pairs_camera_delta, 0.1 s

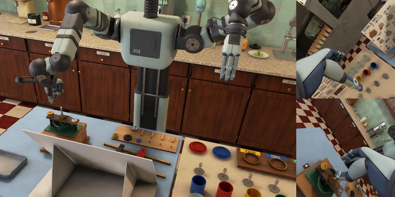R -378 0 1044, -6 86 51, 7 -51 86, 35, tips 12 16 104, 20 63 106, 5 63 105, -8 34 55. L 243 -88 831, -6 86 51, 25 -48 84, 81, tips 13 10 103, 18 -89 104, 3 -89 105, -11 -90 102. Base. Camera 776, 6 -86 -51

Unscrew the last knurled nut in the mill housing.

R: position x=-23 y=+24 z=+11 rotation rx=-1.1 ry=+17.6 rz=+10.4 thumb thumb_x=+0 thumb_y=+0 thumb_z=+0 index index_x=+0 index_y=+0 index_z=+0 middle middle_x=+0 middle_y=+0 middle_z=+0 ring ring_x=+0 ring_y=+0 ring_z=+0 | L: position x=+0 y=+0 z=+0 rotation rx=+0.0 ry=+0.1 rz=-0.1 | base forward=+0 left=+0 turn_left=+0.0
